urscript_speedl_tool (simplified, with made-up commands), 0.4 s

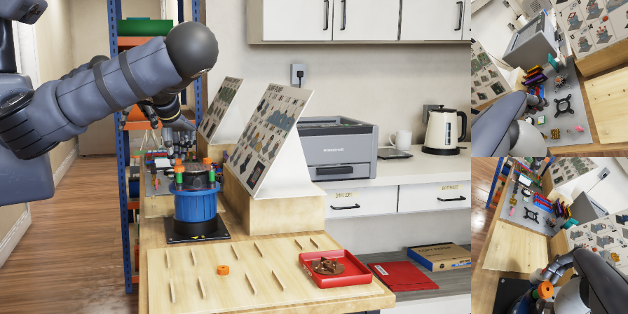R -162 253 1222, 2 100 3, 26 -4 96, 31, tips 15 24 124, 24 69 125, 6 69 126, -10 40 64, -21 38 59. L -321 206 1515, 0 100 0, -85 0 -53, 96, tips 15 12 123, 21 -106 124, 4 -106 125, -13 -107 122, -28 -104 102. Base. Camera 446, 0 20 98, 100 1 0

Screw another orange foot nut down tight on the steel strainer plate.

right: speedl(in_tool([0.000, 0.000, 0.000, -0.01, 0.04, -1.23]), a=5)
right: rq_move(174)
right: set_thumb([0.000, 0.000, 0.000])
right: set_index([0.000, 0.000, 0.000])
right: set_middle([0.000, 0.000, 0.000])
right: set_ring([0.000, 0.000, 0.004])
right: set_little([-0.001, 0.002, 0.002])
left: speedl(in_tool([0.000, 0.000, 0.000, 0.00, 0.00, 0.00]), a=5)
left: rq_move(0)
left: set_thumb([0.000, 0.000, 0.000])
left: set_index([0.000, 0.000, 0.000])
left: set_middle([0.000, 0.000, 0.000])
left: set_ring([0.000, 0.000, 0.000])
left: set_little([0.000, 0.000, 0.000])
set_base([0.000, 0.000, 0.000])
